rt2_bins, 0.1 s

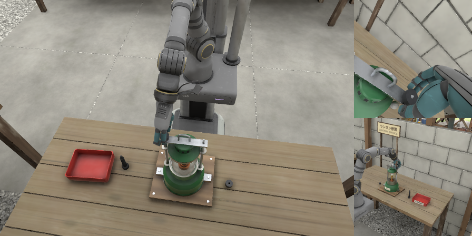R 547 -57 288, -2 -1 -100, 98 -19 -2, 32, tips 12 17 104, 18 61 106, 4 62 105. Base. Camera 907 44 868, -59 -11 -80, -15 99 -2

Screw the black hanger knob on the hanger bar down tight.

0 128 128 128 127 129 170 153 128 128 128 128 128 128 128 128 128 128 128 128
